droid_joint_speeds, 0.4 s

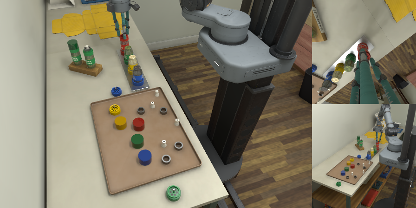R joints 54 -5 42 100 -12 44 -61, 402 -424 126, 0 -1 -100, 1 -100 1, 39. Torso joints 816. Base. Camera 588 718 766, -21 -67 -71, -95 31 0

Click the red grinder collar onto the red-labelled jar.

[0.00, 0.00, 0.05, 0.00, 0.02, -0.06, 0.02, 0.77, 0.000, 0.000, 0.000, 0.000]
